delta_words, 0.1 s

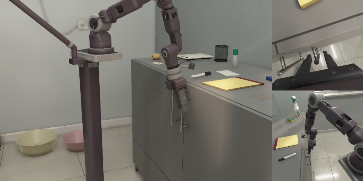R 198 406 1216, 25 97 7, 26 0 -97, 44. Camera 1168, 0 26 97, 100 1 0

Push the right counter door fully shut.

R left 17 up 14 near 7 open 5
